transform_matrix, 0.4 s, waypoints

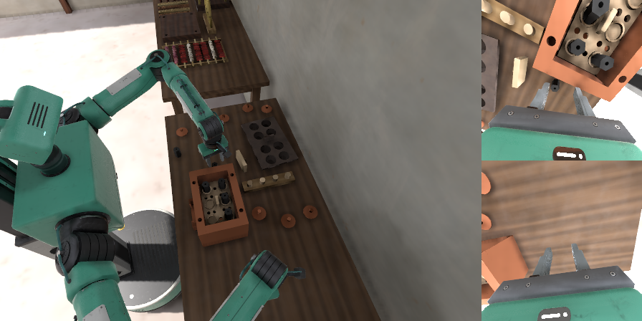R 504 -490 926, 0 1 -100, -18 -98 -1, 40. L 528 15 911, 0 -1 -100, -99 -12 0, 50. Base. Camera 393 -575 1788, 22 52 -83, 92 -39 0
right matrix: 0.984 -0.177 0.000 0.504 -0.177 -0.984 0.006 -0.490 -0.001 -0.006 -1.000 0.926; gripper: 0.040
left matrix: 0.115 -0.993 -0.002 0.528 -0.993 -0.115 -0.007 0.015 0.006 0.002 -1.000 0.911; gripper: 0.050
base: 0.000 0.000 0.000

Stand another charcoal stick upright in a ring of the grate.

right matrix: 0.984 -0.177 0.000 0.504 -0.177 -0.984 0.005 -0.489 -0.001 -0.005 -1.000 0.926
left matrix: -0.364 -0.931 -0.003 0.534 -0.931 0.364 -0.006 0.074 0.007 0.000 -1.000 0.829
base: 0.000 0.000 -0.001
